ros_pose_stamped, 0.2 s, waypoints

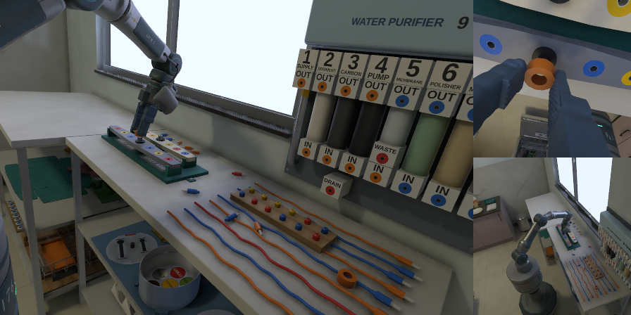R 469 426 933, -32 -7 -95, 23 -97 0, 30. Base. Camera 292 -493 1197, 50 80 -33, 87 -48 15
pose: {position: {x: 0.4691, y: 0.4258, z: 0.9327}, orientation: {x: 0.980, y: 0.112, z: -0.163, w: 0.017}}
gripper: {position: 0.0302}
base: {forward: 0.0000, left: 0.0000, turn_left: 0.000}

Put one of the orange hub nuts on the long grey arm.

pose: {position: {x: 0.4702, y: 0.4259, z: 0.9230}, orientation: {x: 0.980, y: 0.112, z: -0.163, w: 0.017}}
gripper: {position: 0.0198}
